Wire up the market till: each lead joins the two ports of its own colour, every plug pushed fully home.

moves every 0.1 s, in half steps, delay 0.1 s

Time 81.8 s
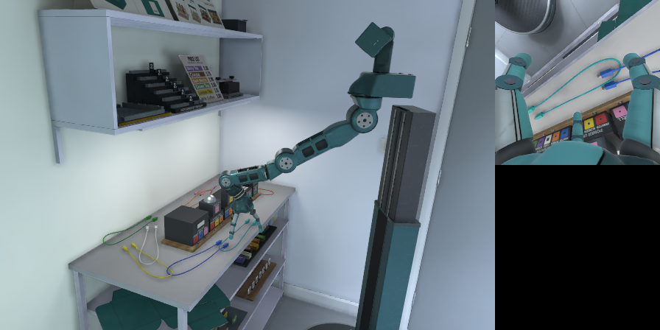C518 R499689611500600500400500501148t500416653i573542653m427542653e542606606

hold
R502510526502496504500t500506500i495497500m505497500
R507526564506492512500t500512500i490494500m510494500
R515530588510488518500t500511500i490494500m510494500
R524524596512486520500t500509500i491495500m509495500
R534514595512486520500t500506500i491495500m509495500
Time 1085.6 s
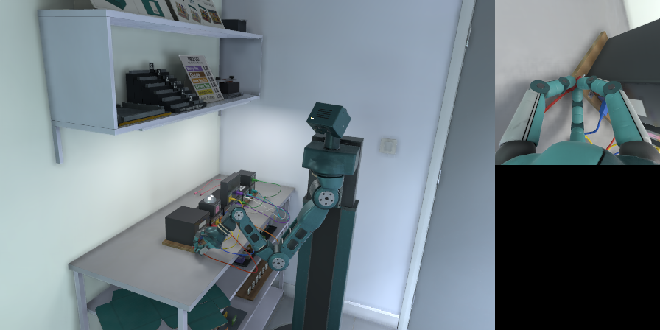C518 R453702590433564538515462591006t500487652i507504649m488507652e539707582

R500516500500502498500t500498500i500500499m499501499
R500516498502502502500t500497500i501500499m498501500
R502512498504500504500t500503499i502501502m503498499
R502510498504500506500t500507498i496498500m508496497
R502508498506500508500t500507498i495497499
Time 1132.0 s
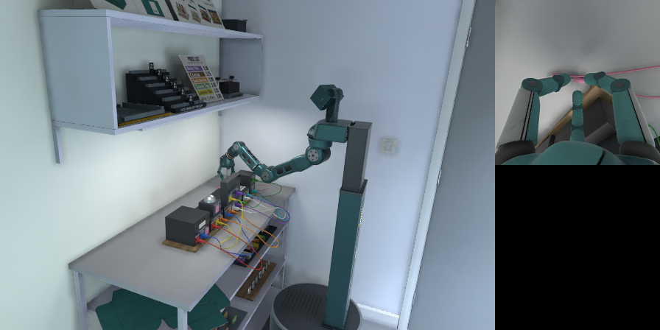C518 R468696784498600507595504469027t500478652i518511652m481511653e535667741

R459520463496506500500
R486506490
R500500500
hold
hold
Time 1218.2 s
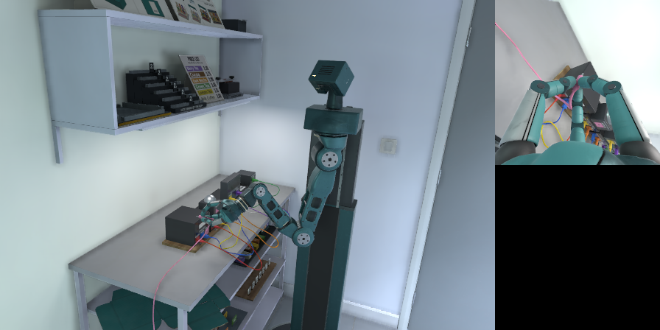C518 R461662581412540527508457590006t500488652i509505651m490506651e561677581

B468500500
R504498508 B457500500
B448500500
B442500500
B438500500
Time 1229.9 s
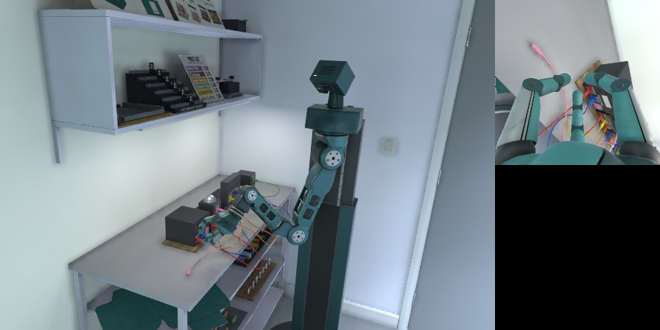C518 R463677567429568520490462592027t500478653i519511653m481511653e552674581

R476532482493496466500
R476532482493496466500
R478534482491494466500
R480534484491494466500
R478534484493496466500
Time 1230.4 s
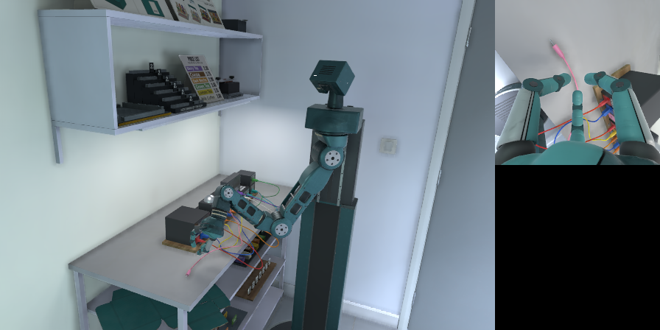C518 R457689561458590511474476594027t500478653i519511653m481511653e532664579

R478532482493496464500
R480532482491494464500
R480534482491494466500
R484532484492496470500
R492520492496498480500
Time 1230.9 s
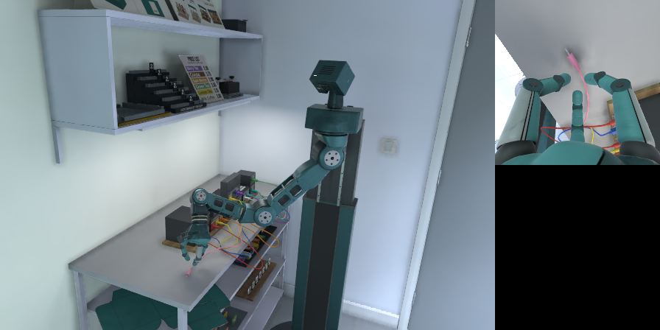C518 R453697557486599503465492593027t500478653i519511653m481511653e518652579

hold
R502500500
hold
hold
hold
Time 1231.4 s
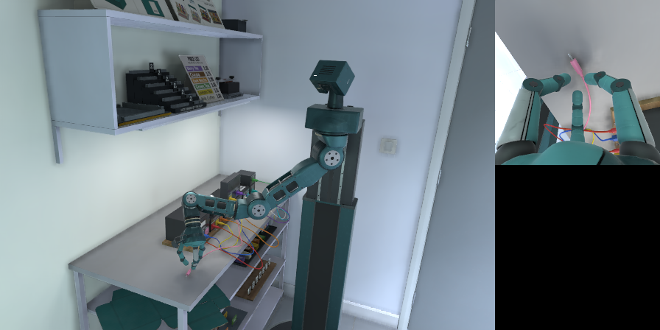C518 R452699556495600501463497593027t500478653i519511653m481511653e514647578

R492510486498500494500
R486518472498498490500
R488524476498498494500
R494530488
R498524496500500500500
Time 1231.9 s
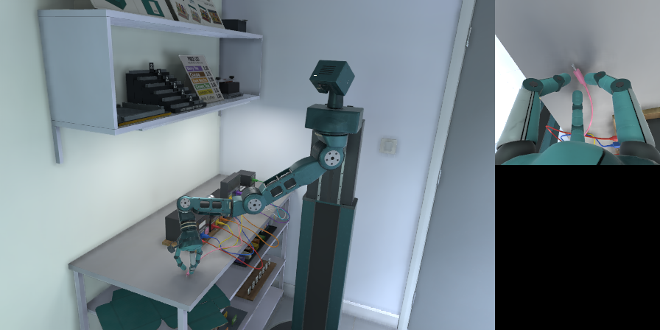C518 R450703552500600500463500593027t500478653i519511653m481511653e509640576

R500512500t500503500i497499500m503498500
R500506502t500505500i496497500m505497500
R500508502t500505500
Rt500505500i495497500m505497500
Rt500505500i496497500m505497500
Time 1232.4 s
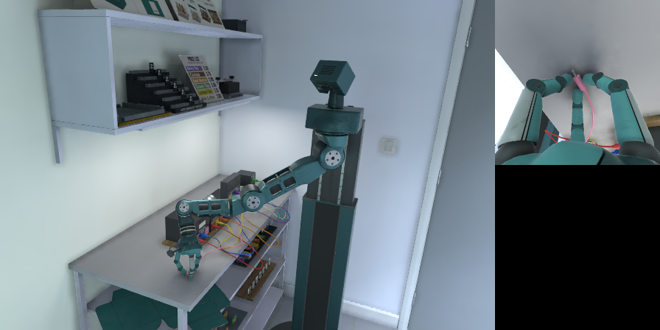C518 R450706551500600500463500593019t500483653i516509653m485509653e507637576

Rt500505500i499500500m505497500
R500508500t500500499m505497500
Rt500499499m506497499
Rm506497499
Rm506497499
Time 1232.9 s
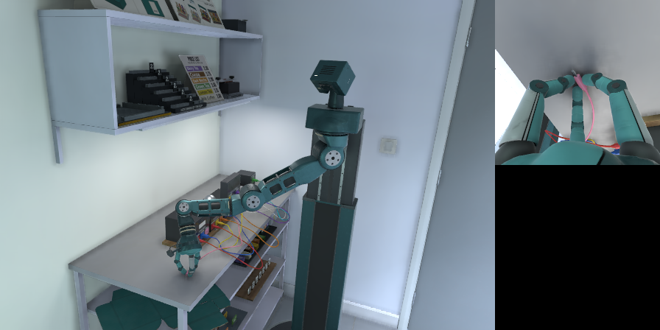C518 R450706551500600500463500593013t500485652i515509653m490506653e507637576

Rm506497499
Ri498499499m502499499
Rt500507497i489494495m510494494
Rt500513493i481489489m518490487
R500506500t500517491i476486485m523487483
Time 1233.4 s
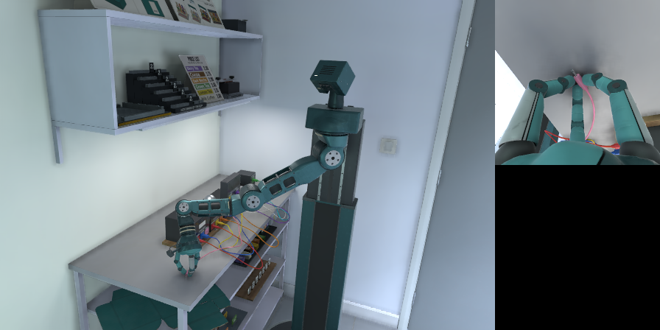C518 R449706551500600500463500593009t500488651i515509652m492504652e507637576

R502500500t500512493
R502492500
R500480500t500509495
R500468500
R502452500
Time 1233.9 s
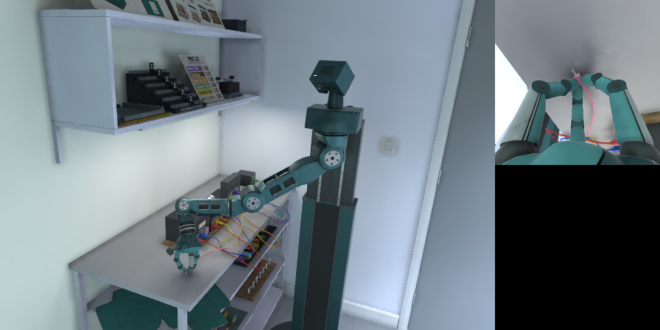C518 R449703551500600500463500593003t500493648i514508652m494503651e508638576

R502442500
R500462500
R500488500
hold
hold
R498500506500516500500
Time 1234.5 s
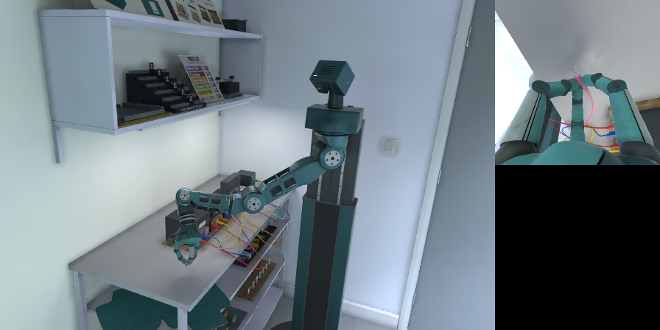C518 R449694551500600500463500593003t500493648i514508652m494503651e508639576

R496500512500532502500
R498500514498536502500
R498502514498536502500
R498502514498536502500
R498502514500536502500
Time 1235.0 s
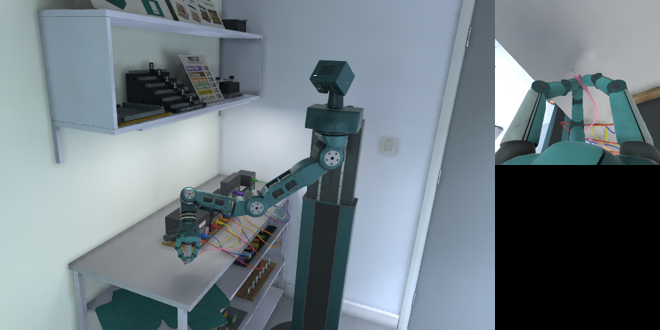C518 R449694554499600500487500599003t500493648i514508652m494503651e512645579

R498502514500536502500
R500502514498536502500
R500500514498536502500
R498500516500536502500
R498502516500536502500
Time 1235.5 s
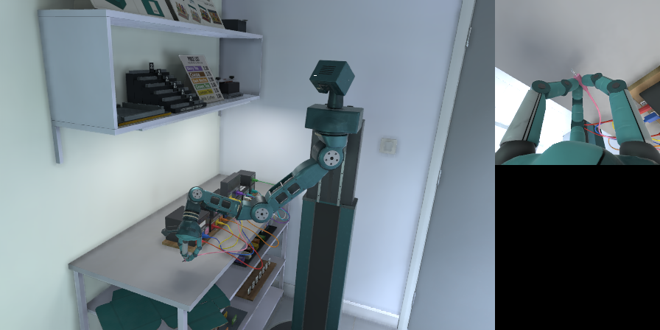C518 R448695558497600499525502597003t500493648i514508652m494503651e519653581

R498502514498536502500
R498502514498536502500
R498500514500536502500
R500500514500536504500
R500502514500536504500
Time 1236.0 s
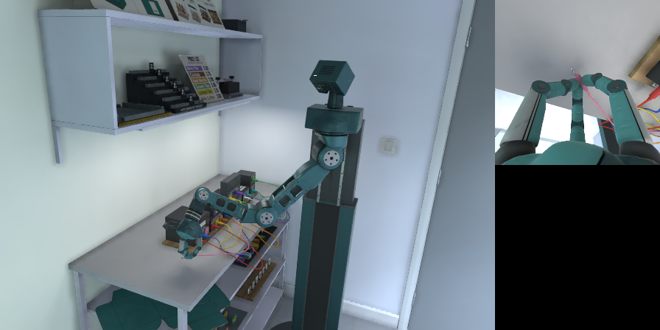C518 R447695562495600499554503584003t500493648i514508652m494503651e523657582

R500506514500536502500
R498508514498536502500
R498516514498536502500
R500524514498534502500
R502538508500520502500
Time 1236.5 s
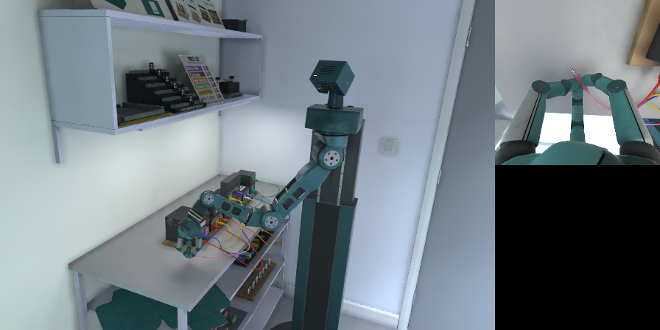C518 R447697566493600500580506560003t500493648i514508652m494503651e528661582

R500544502
R500536500
R500522500500500500500m519489486
R500510500t500502498i484491490m511493491
R502506500t500490502i497498497m495503499
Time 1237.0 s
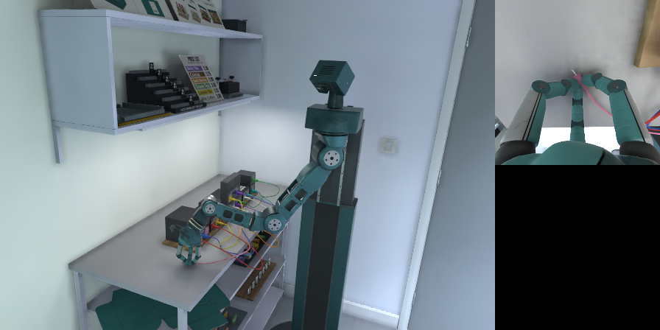C518 R447706567492600500585507553003t500493648i515508652m495503651e531663582

Rt500482504i507504500m484509502
Rt500482504i509505501m482510502
Rt500487502i510506501m483510502
Rt500496501i508505502m486508503
Ri507504501m488507502
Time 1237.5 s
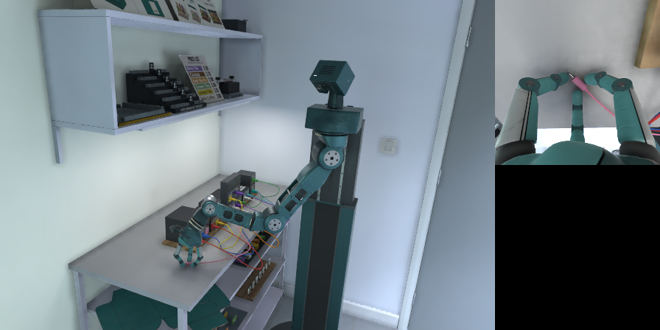C518 R447706567492600500585507553034t500473652i522513652m480512650e531663582

Rt500501500m490506503
Ri503502501
Ri501501501m493504503
Ri500500501
Ri499499501m494504504
R502498498
